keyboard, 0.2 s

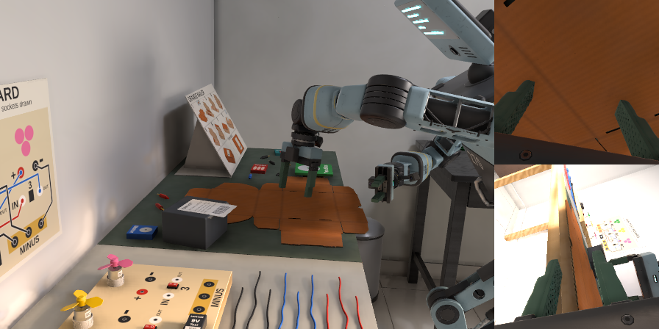R 382 435 1302, -50 1 -86, -7 -100 3, 35. L 138 403 1231, -13 98 -11, 63 0 -78, 90. Base. Camera 1232, 0 26 96, 100 -1 0

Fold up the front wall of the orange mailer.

R> a3 f11 w7 i1 e1 j2
